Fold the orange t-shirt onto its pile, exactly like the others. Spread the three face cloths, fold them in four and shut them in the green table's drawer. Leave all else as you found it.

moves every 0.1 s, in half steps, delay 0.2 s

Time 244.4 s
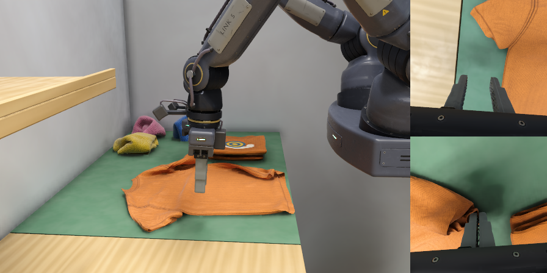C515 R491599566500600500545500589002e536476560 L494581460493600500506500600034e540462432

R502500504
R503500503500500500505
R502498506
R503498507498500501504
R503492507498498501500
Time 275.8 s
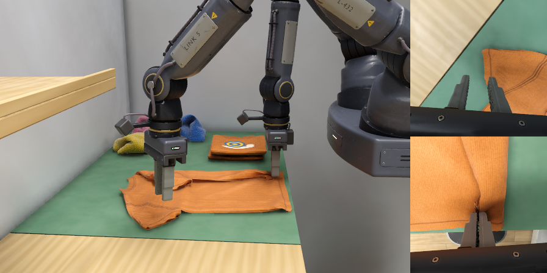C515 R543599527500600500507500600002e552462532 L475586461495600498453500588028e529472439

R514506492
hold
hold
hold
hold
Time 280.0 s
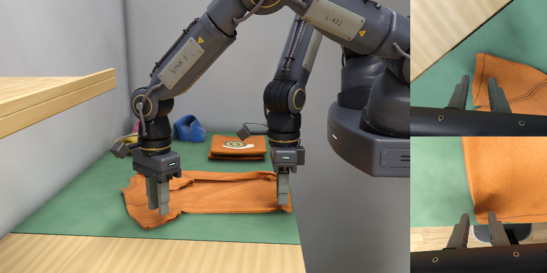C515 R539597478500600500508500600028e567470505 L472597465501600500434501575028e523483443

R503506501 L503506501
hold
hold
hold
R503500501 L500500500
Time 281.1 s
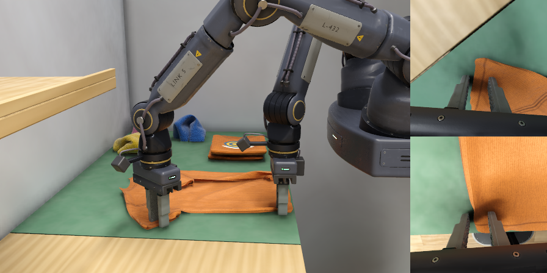C515 R539603478500600500507500600028e565474503 L472603465501600500434500575028e521487444

R502504504500500500490 L502506504500500500490
R502504506 L502504504
R502504506497500499495 L503504501497500499496
R502504506 L502504504
R502504506500500500496 L502504504500500500496
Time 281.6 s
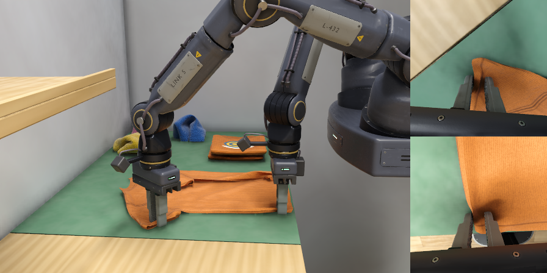C515 R539603479499600500508500600018e566474503 L471603466500600501434499575018e521487444

L502504504500500500500
R502504506500500500497 L503504503499500498497
R503504507 L502504504
R503504507 L502504504
R503504507 L500504506
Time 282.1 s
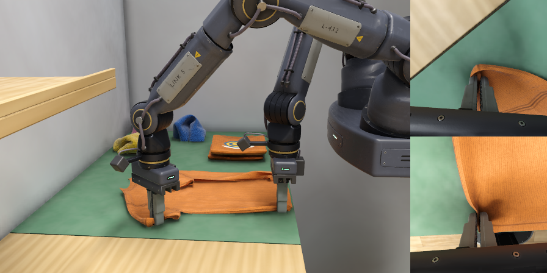C515 R539603479500600500508500600004e565474503 L470603466500600500434500575004e520488445

R503504507
hold
L502504504
hold
R502506506
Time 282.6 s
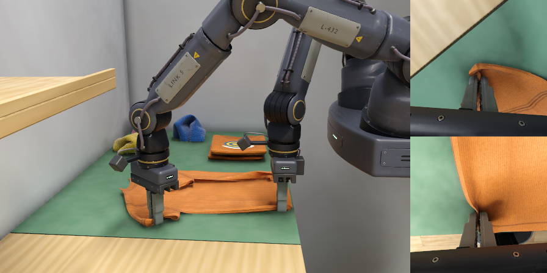C515 R540603480500600500508500600004e565474504 L470603467500600500434500575004e520488445

L503502503
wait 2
R503498507 L503486507500506500500
R503492507 L503468514500512500500
R503484507500500500495 L503452518501518502495
R503478507 L503448518501520502500
R504478509 L504448520500522500500
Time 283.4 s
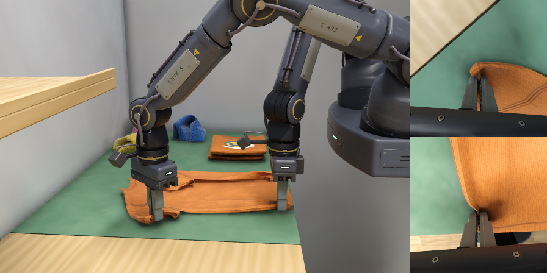C515 R540602481500600500508500600004e565473504 L470600468500600500437500578004e521486446

R504480509 L505454522499524498500
R502484510 L504460526498524501500
R503484512 L504462531498526501500
R503488514498500501500 L506468536497526499500
R502488516 L506468541497528499500
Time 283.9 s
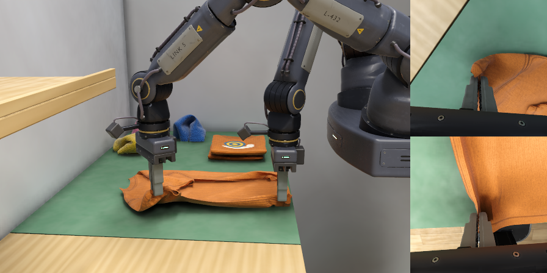C515 R540597483500600500508500600003e566468507 L470588473500600500454500589003e524478446

R503488518496500500500 L505468545496530500500
R503488518496500500500 L506470547495530498500
R503490518496500500500 L506474547493530499500
R503490518496500500500 L507478549493532499500
R504492520496500500500 L508482551496532500500e495504526
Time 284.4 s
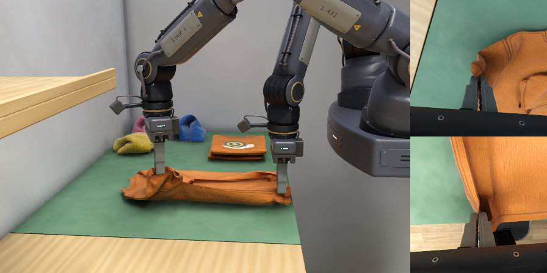C515 R540594487500600497508503600003e565465511 L471580484500600497479503598003e525475452

R504494520496500502500 L507488549496530500500e495508524
R503498518496500502500 L507494549496530500500
R503498518496500500500 L506498547494530500500
R503500518496500500500 L507502549494532502500
R504502520496500500500 L507506549494532502500
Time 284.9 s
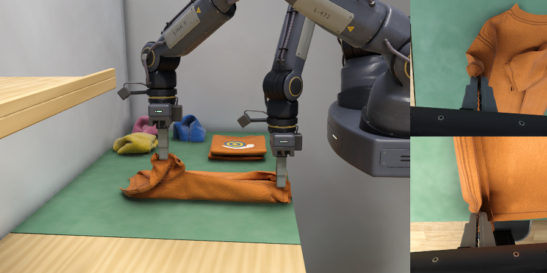C515 R541593491500600494508506599003e563462516 L473576497500600492507508599003e524475459

R503504518494500502500 L507512549494532502500
R503504518494500502500 L506514547494530502500
R505504517496500500500 L508518546494530502500
R505506517496500500500 L506518547494530502500
R503506518 L505520545496526502500
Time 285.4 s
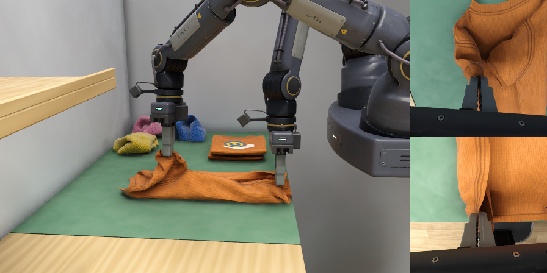C515 R541593496499599489508511599003e559461522 L474578509495599487535514593003e523478469

R502506516496500502500 L505522539497522503500
R503508514496500502500 L507528538497522503500
R503512514496500500500 L506536536497522503500
R503514512496500500500 L506544536497520503500
R505516511496500500500 L503546533497516503500
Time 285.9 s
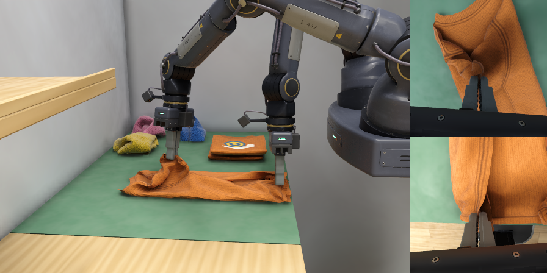C515 R541595500499599486508514599003e555462526 L475585521490598485555518581003e522483478

R504512509 L504538526499512503500e493538520
R503508507498500501500 L504530520499510503500
R501504502 L504516509500506500500
hold
L502498499
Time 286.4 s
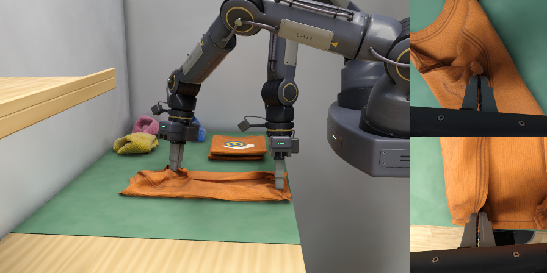C515 R542599503499599483508517598003e551465530 L476596528486598485566521573003e521492485

hold
hold
hold
L499486492500498500500
L497474482502494499500
L495464472501490497500
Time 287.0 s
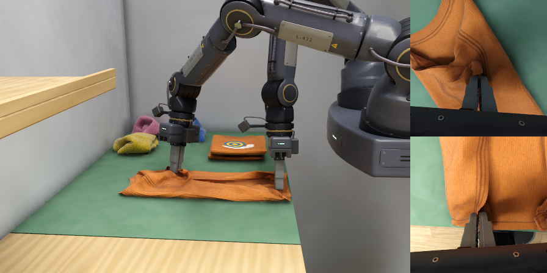C515 R542599503499599483508517598003e550465530 L476596529486598485566520572003e521493486

L495462467501488497500
L493464466503486497500
L494468464503486497500
L494472457505484496500
L491474452506480498500
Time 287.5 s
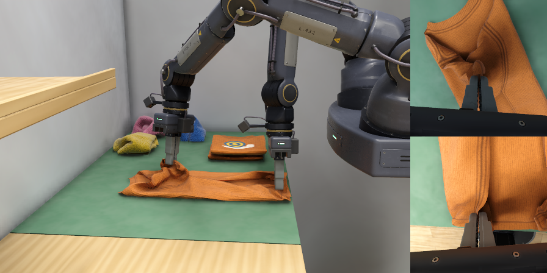C515 R542599503499599483508517598003e550465530 L474587521490598486559518579003e521487479

L491476452506480498500
L493480455506482498500
R503500501 L494484464505484496500
L495490478501490497500
L497500497500500500500
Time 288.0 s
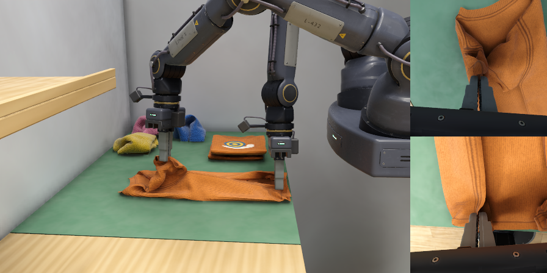C515 R542599503499599483508517598003e550465530 L471581509494599490545512589003e521481468

L500510515497508503500
L504520531495516504500
L506528541493522505500
L504532542493522505500
L506532541493522505500
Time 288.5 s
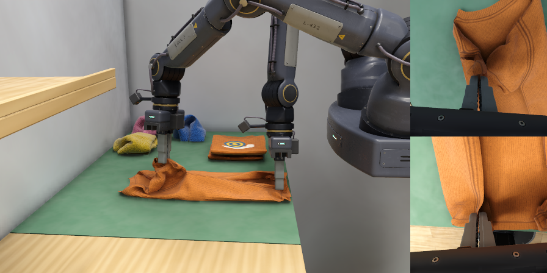C515 R542599503499599483508517598003e550465530 L471584511493599488550514586003e521483470

L505534539495520504500
L505536535495516504500
L506534530497514503500
L506528526497512503500e497528519
L503514514
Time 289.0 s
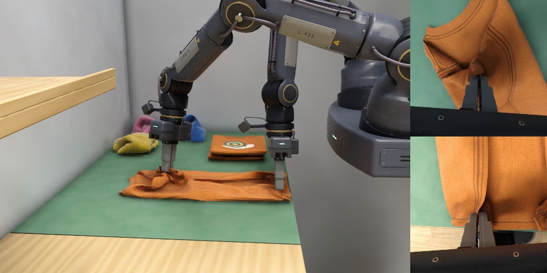C515 R542599503499599483508517598003e550465530 L472594521487598484564520575003e520490480

L502504506500502500500
hold
L502498499
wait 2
L502498499
hold
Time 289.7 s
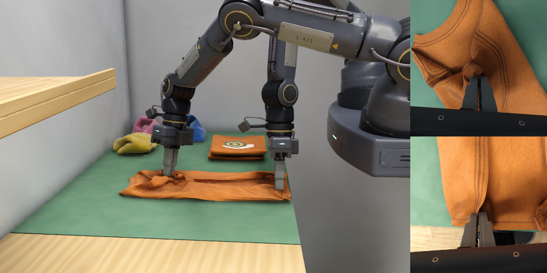C515 R542599503499599483508517598003e550465530 L472596524486598484566521572003e520493483

hold
R500492496 L502484488502494499500
R501486491 L504468477505486496500
R501482487503502501500 L504456468507478495500
R501482487504502500500 L503454464507476495500
R498486486504500500500 L503458464507474495500
R499490487504500500500 L503468464507474495500
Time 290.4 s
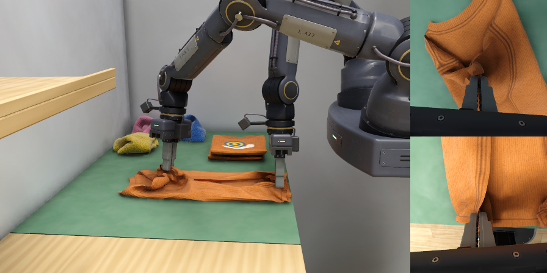C515 R542597501498599484509516598003e553463528 L472590519490599486558517580003e520489478

R501492487504500500500 L503474464507474495500
R500492485504500500500 L503476464507474495500
R500492485504500500500 L503478464507472497500
R501492487504500498500 L500478463507472497500
R500494485504500498500 L502482462507472497500
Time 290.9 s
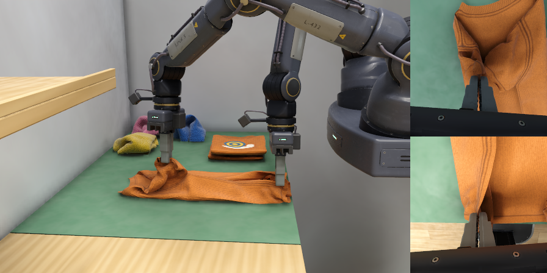C515 R541594497499599489509511599003e558462523 L472582509497600491537509592003e521482468

R500496485504500500500 L502484462507470497500
R500496485504500500500 L500486463506470500500
R501496487504500500500 L500488463506472500500
R499496487504500500500 L501492465506472500500
R499498487504500500500 L501498465506472500500
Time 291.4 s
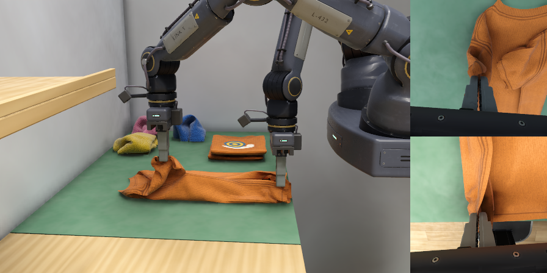C515 R541593493499600493509507599003e562462518 L472578499500600498512502599003e523477459

R501500487504500500500 L500502463506472500500
R500502485504500500500 L500506463505470502500
R501502487504500500500 L501510461505470502500e504502468
R501502487504500500500 L500512463505470502500
R501502487506500498500 L500516463507470501500
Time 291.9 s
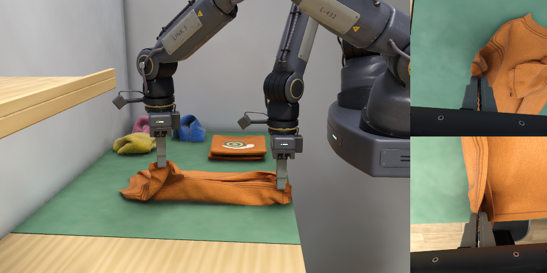C515 R540593489499600497509503600003e565463513 L472579489499600503485497599003e525475451

R501504487504500498500 L500518463505472502500
R501506487504500500500 L498520464505472502500
R499506487504500500500 L499520466505474502500
R499506487504500500500 L499524466505474502500
R500508489504500500500 L499528466503476501500
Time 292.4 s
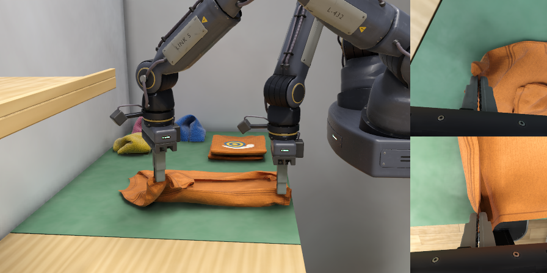C515 R540595485500600502509498600003e568466508 L471584479496600508460491591003e526476444

R502510488504500500500 L502536467503478501500
R502514488504500500500 L500544463503478503500
R500514489 L501542470503480503500
R500512494502500499500 L500532478502484504500
R501506497502500499500 L500518489
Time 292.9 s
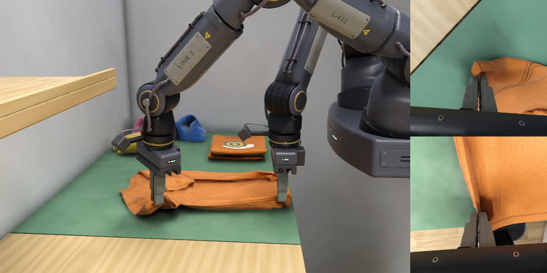C515 R540598482500600506509494599003e569470503 L471594469493599511442487580003e525480439

hold
hold
hold
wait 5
R502496506496500500500 L503486514496506495500
R502490510492500501500 L503472524489512489500
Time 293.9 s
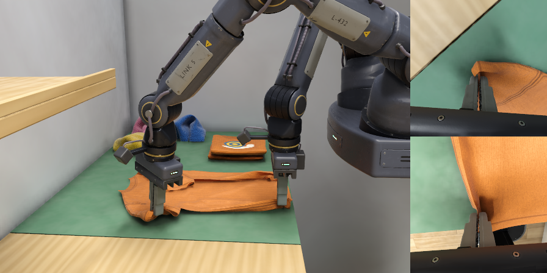C515 R540599481500600507509493599003e569472502 L470597467491599510438486577003e525482438

R503488512488500503500 L501464534484518487500
R503486512487500501500 L502464538482522488500
R503488514489500500500 L503470535483522490500
R503490514489500500500 L503474535484522492500
R503492514492500501500 L503478535486524493500
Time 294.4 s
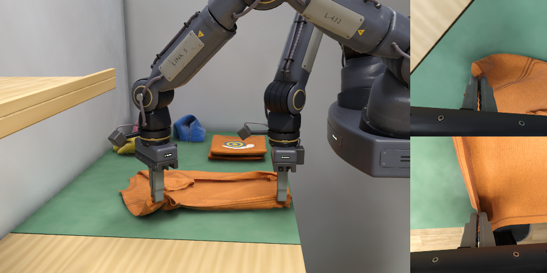C515 R540597483500600499509501600003e566468507 L471591473500600501447499585003e523480446

R503492514492500501500 L504480537487526494500e494506533
R503492514492500501500 L504482537488526496500
R504494516494500500500 L503484535488526498500
R502494516494500500500 L502484538488528498500
R502494516494500500500 L504488537488528498500
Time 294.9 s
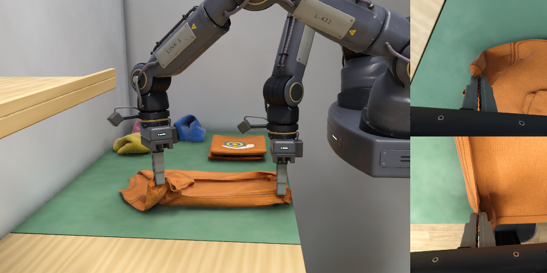C515 R540595486499600491509509599003e562465514 L471586482505599488468513594003e522480456

R503496518494500500500 L504490537490528497500
R504496516494500500500 L502492538491528499500
R504498516494500500500 L505496539491528499500
R504498516494500500500 L505498539491530499500
R502500516494500500500 L505502539491530499500
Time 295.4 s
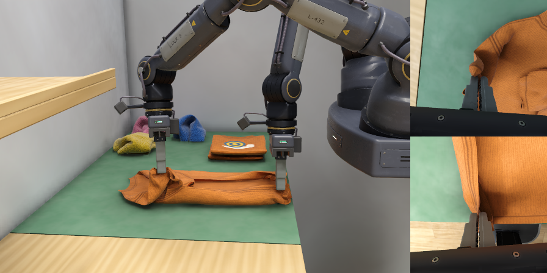C515 R540594490499599486509514599003e559463521 L471583492502598478492522597003e522480466

R502500516494500500500 L505504539490528502500
R504502516494500500500 L502508538491528504500
R504502516494500500500 L503510540493530503500
R502504516494500500500 L503512540492530501500
R502504514494500500500 L503512540493528503500
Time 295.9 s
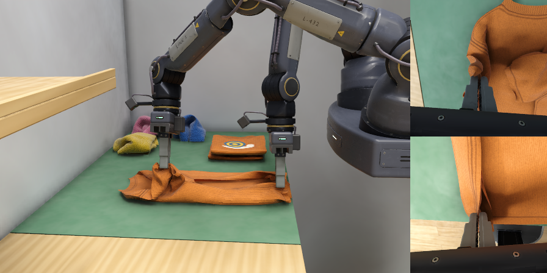C515 R541594494499598480509520598003e554462528 L472584502494595470518530594003e522482476

R503504514494500502500 L505514539493526503500
R504504516494500502500 L505514539494526502500
R504506516494500500500 L505518539497526503500
R504508516494500500500 L504520542497524503500
R504510516494500500500 L505526543496522502500
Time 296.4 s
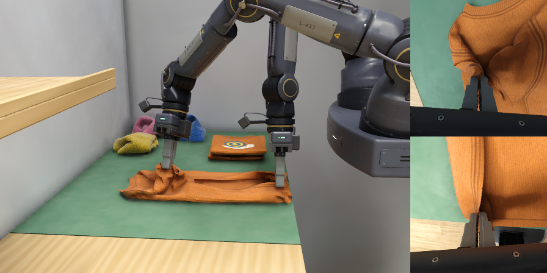C515 R541596498498597475508525596003e549464534 L473588512485593467540537584003e523485486

R504512516494500500500 L505528543497522503500
R503512512 L503524535499518503500
R504508509498500501500 L504518526499514503500e500520515
R502504506498500501500 L503508514e497514503
L502502504500502500500e498508501
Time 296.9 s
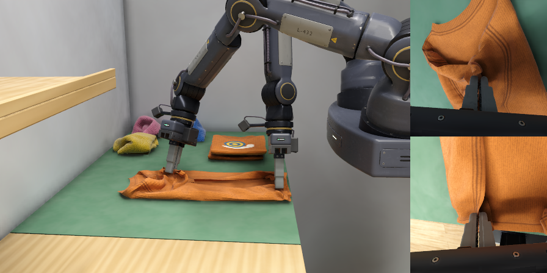C515 R542599502497595470508530595003e544468542 L473595523476592468555540573003e524491494

hold
hold
hold
hold
hold
L503498497
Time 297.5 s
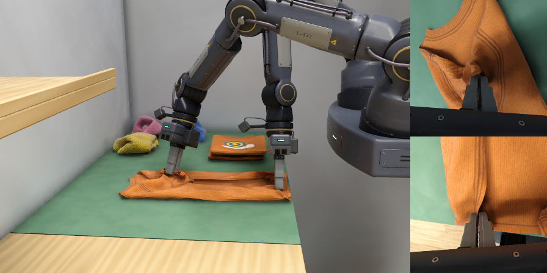C515 R542599503497595469508531595003e543468543 L473596525475592469557540571003e524492495

hold
hold
hold
R503500501506500500500 L506500509505500496500
R503500501513500499510 L509502518510500492510
R503498503516500498505 L511502517513500490505
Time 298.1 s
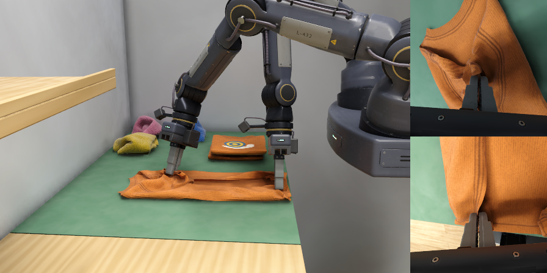C515 R542599503497595470508530595003e543468543 L473596525475592469557540572003e524492494

R502498506517500500514 L510502513515500490513
R502498506517498500500 L506500510514500488500
R503500507519500499518 L506500510516500487514
R502498510519500499500 L508500510516498487500
R502498510519500499512 L511498511516494487518
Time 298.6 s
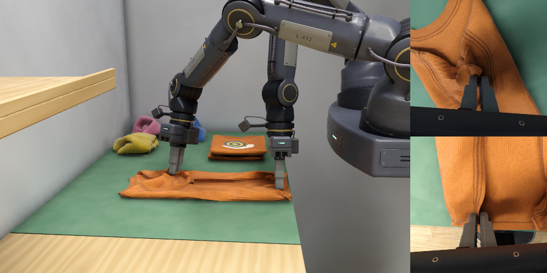C515 R542599504499599484508516598009e550465530 L475597529485597481561525576005e522493490

R502498516514500498500 L514498518516494487500
R505498522511500500500 L519498525515496490500
R506498530509500501500 L522500532513496490500
R507496534506500500503 L524498538513494490500
R505488528 L518490527509492494500
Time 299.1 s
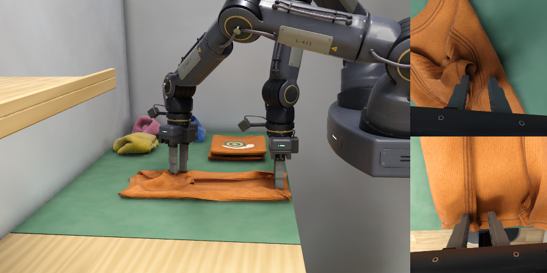C515 R542599508500600498508502600028e557464521 L479597533496600495559507580029e519495484

R502478521500500500510 L507478512504490500512
R501460513 L496456502503486503500
R499448509500500500512 L490442496504482505524
R497456503 L482452492504478505500
R499478503502500499517 L474478485502476504528
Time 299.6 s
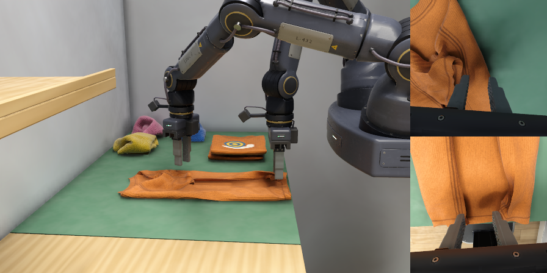C515 R543593514500600499508501600048e559460524 L480591538498600501551500586035e520493483

R496492502 L458492472502470504500e494508485
R496496500500500500520 L443496461502466506520e491514482
R496498500 L436498455501466508500e491516484
R497498499500500500512 L435498451501468508512
R497498499 L447500459500474506500
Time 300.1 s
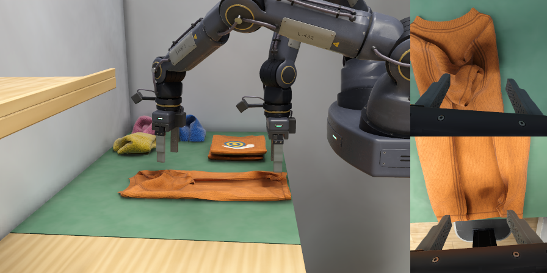C515 R541588515500600500508500600087e562455527 L469586531494600502527500596087e520490479

L459500467502480504500
L479498485501488502500
hold
hold
L502498499
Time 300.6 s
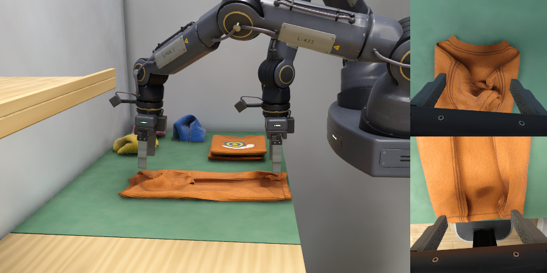C515 R541588514500600500508500600096e562455527 L458586523490599501508500600097e518494476

R502502499501500502503 L500500500500500500503
R502510499 L497510499499500498500
R504520500500500500507 L497522499498502496506
R507528501 L496534500500502494500
R510532503498502501503 L494538500499500492504
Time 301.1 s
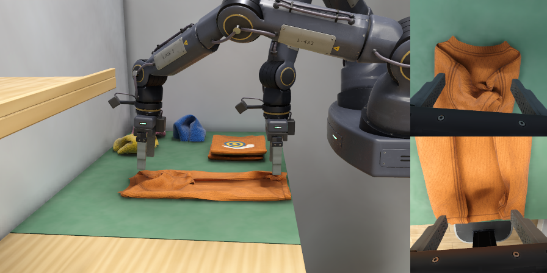C515 R541590514500600500508500600098e562456526 L458588523491600501508500600103e518495477

R509534501 L494540500499500492500
R509534501 L492536501499500492500
R507528501 L494530500500500494500
R507520501 L498522501500502496500
R504510500 L500512500
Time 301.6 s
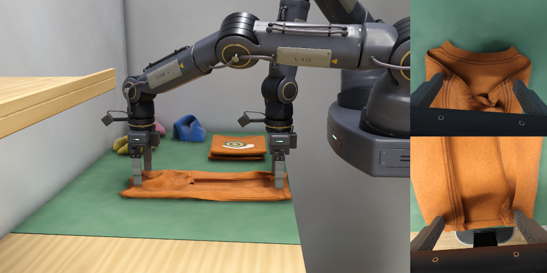C515 R543599515500600500509500600106e557462523 L455598523498600500509500600107e517508482

hold
hold
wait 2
R503500501 L502500499500498500500
R503502501502500499500 L504500500
L504502500
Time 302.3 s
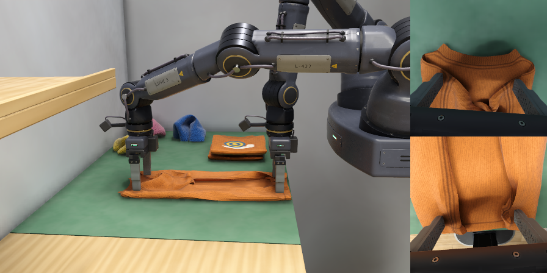C515 R543600515500600500509500600106e556465522 L455600523500600500510500600107e517514484

R503502501 L502502499
R503504501 L502502499
R503504501500498500500 L504502498500498500500
R502502506500494500500 L503502490500494500500
R501502513500490500500 L499502481500490500500
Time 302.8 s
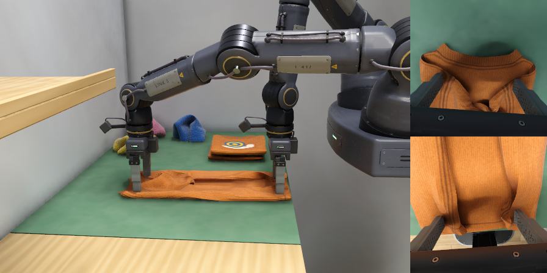C515 R543601515500600501509499600106e556465521 L455601523500600500509500600107e517514484

R500502515500488500500 L497502476500488500500
R498502516501488502500 L498502475500488500500
R498502516501486502500 L500502474500486500500
R499502518500486500500 L500502472500484500500
R497500519500486500500 L500502472500486500500
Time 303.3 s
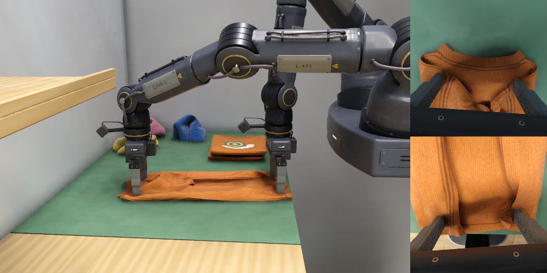C515 R543602518499600501499499600106e554466523 L454602517500600500499500600107e516513481

R496500521500484500500 L501500470500484500500
R496502521500482500500 L502502469500484500500
R496502521500482500500 L504502468500484500500
R494500522500484500500 L506500467500482500500
R494500522500484500500 L506502467500482500500
